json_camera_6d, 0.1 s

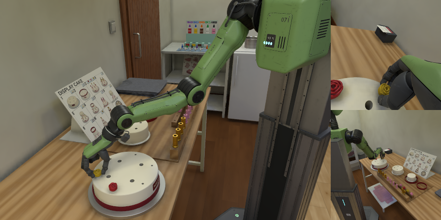R -242 221 877, 0 92 39, -96 11 -25, 20, tips 15 28 124, 24 63 125, 6 63 125, -10 43 56. Base. Camera 676, -3 -90 -44
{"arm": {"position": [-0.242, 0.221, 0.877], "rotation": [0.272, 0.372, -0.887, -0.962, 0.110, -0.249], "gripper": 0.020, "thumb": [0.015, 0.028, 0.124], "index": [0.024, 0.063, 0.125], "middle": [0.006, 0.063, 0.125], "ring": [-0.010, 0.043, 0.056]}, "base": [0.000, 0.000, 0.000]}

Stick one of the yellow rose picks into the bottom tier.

{"arm": {"position": [-0.242, 0.221, 0.877], "rotation": [0.274, 0.370, -0.888, -0.962, 0.112, -0.250], "gripper": 0.006, "thumb": [0.015, 0.031, 0.123], "index": [0.024, 0.062, 0.125], "middle": [0.006, 0.062, 0.124], "ring": [-0.010, 0.043, 0.056]}, "base": [0.000, 0.000, 0.000]}
